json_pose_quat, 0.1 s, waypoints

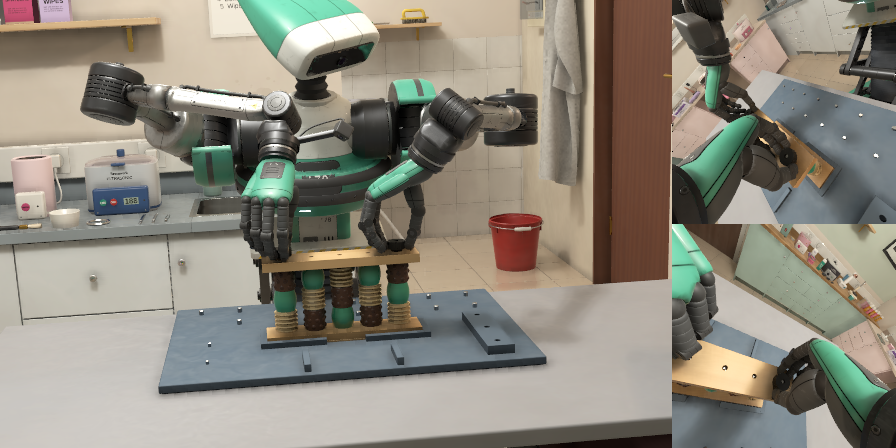R 564 -86 160, -1 -1 -100, 97 -26 -1, 22, tips 14 28 125, 21 66 126, 3 64 125, -13 59 122, -28 61 109. L 566 87 160, -1 2 -100, 38 92 2, 24, tips 18 -28 124, 22 -68 125, 4 -65 124, -13 -63 122, -28 -65 109. Base. Camera 1998 -118 490, -98 8 -20, 9 99 -5
{"right": {"position": [0.564, -0.086, 0.160], "rotation": [0.000, -0.793, -0.609, 0.005], "gripper": 0.022, "thumb": [0.014, 0.028, 0.125], "index": [0.021, 0.066, 0.126], "middle": [0.003, 0.064, 0.125], "ring": [-0.013, 0.059, 0.122], "little": [-0.028, 0.061, 0.109]}, "left": {"position": [0.566, 0.087, 0.160], "rotation": [0.007, -0.194, -0.981, -0.010], "gripper": 0.024, "thumb": [0.018, -0.028, 0.124], "index": [0.022, -0.068, 0.125], "middle": [0.004, -0.065, 0.124], "ring": [-0.013, -0.063, 0.122], "little": [-0.028, -0.065, 0.109]}, "base": [0.000, 0.000, 0.000]}

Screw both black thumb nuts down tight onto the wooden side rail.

{"right": {"position": [0.565, -0.087, 0.159], "rotation": [-0.001, -0.682, -0.732, 0.005], "gripper": 0.032, "thumb": [0.014, 0.022, 0.125], "index": [0.021, 0.073, 0.126], "middle": [0.004, 0.070, 0.125], "ring": [-0.013, 0.070, 0.122], "little": [-0.028, 0.071, 0.109]}, "left": {"position": [0.565, 0.087, 0.161], "rotation": [0.005, -0.017, -1.000, -0.011], "gripper": 0.026, "thumb": [0.017, -0.027, 0.123], "index": [0.021, -0.069, 0.125], "middle": [0.004, -0.066, 0.124], "ring": [-0.013, -0.066, 0.122], "little": [-0.028, -0.068, 0.109]}}
